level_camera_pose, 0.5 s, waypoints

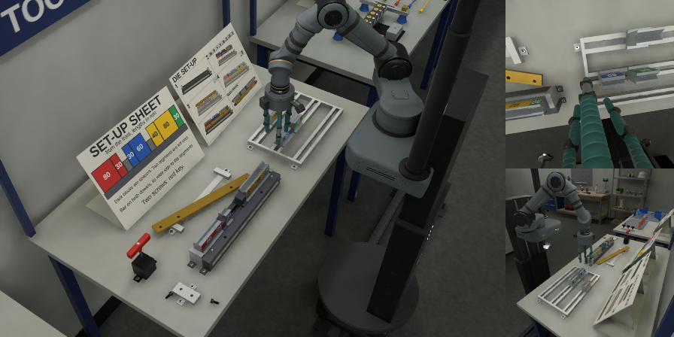R 92 1323 1408, 0 100 -1, -5 1 100, 62. Base. Camera 2295, 0 73 68, 100 0 0
R523831602500600499495501600062 B500500500

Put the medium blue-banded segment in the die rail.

R531832616500600500503500600062
